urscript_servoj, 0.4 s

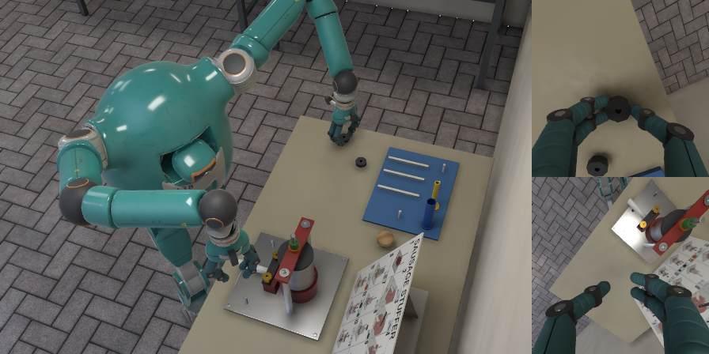R joints 125 48 -91 66 118 -98 -31, 546 -132 351, -1 0 -100, 26 96 0, 27, tips 0 -22 145, 12 22 147, -12 21 147. L joints 82 125 -120 127 -98 41 107, 178 514 18, 0 0 -100, -1 100 0, 26, tips 0 21 145, 12 -23 146, -12 -21 146. Torso joints 468. Base. Camera 1176 -390 1463, -55 32 -77, 60 79 -10
servoj([2.1829, 0.8318, -1.5834, 1.1449, 2.0521, -1.7028, -0.5386]) # right
rq_move(201) # right
set_thumb([0.000, -0.022, 0.145]) # right
set_index([0.012, 0.022, 0.147]) # right
set_middle([-0.012, 0.021, 0.147]) # right
servoj([1.4267, 2.1872, -2.0987, 2.2109, -1.7017, 0.7218, 1.8621]) # left
rq_move(203) # left
set_thumb([0.000, 0.021, 0.145]) # left
set_index([0.012, -0.023, 0.146]) # left
set_middle([-0.012, -0.021, 0.146]) # left
set_torso([0.468])
set_base([0.000, 0.000, 0.0000])

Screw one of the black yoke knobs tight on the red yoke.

servoj([2.1840, 0.8340, -1.5831, 1.1480, 2.0521, -1.7025, -0.5374]) # right
rq_move(200) # right
set_thumb([0.000, -0.023, 0.145]) # right
set_index([0.012, 0.021, 0.147]) # right
set_middle([-0.012, 0.022, 0.147]) # right
servoj([1.4778, 2.2496, -2.0747, 2.2384, -1.6660, 0.8038, 1.8223]) # left
rq_move(232) # left
set_thumb([0.000, 0.005, 0.139]) # left
set_index([0.012, -0.009, 0.142]) # left
set_middle([-0.012, -0.007, 0.142]) # left
